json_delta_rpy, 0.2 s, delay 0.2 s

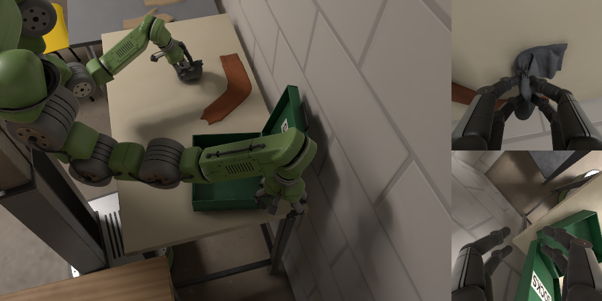R 536 -451 236, 0 0 -100, -71 71 1, 52, tips 18 -34 146, 18 34 147, -18 34 146, -18 -34 146. L 509 286 76, 43 7 -90, 16 97 16, 9, tips 18 9 148, 18 -16 148, -18 -9 149, -18 13 149. Base. Camera 263 -800 1119, 19 52 -83, 93 -36 -1

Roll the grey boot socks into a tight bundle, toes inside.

{"right": {"position": {"x": 0.3, "y": 0.3, "z": -0.1}}, "left": {"position": {"x": 1.3, "y": 17.5, "z": -6.2}, "rotation": {"roll": -9.8, "pitch": 2.4, "yaw": 3.8}, "grip": 0.00, "thumb": {"thumb_x": -0.1, "thumb_y": -1.7, "thumb_z": -1.2}, "index": {"index_x": 0.0, "index_y": 2.6, "index_z": -2.2}, "middle": {"middle_x": 0.0, "middle_y": 3.0, "middle_z": -1.5}, "ring": {"ring_x": 0.0, "ring_y": -2.5, "ring_z": -1.3}}}
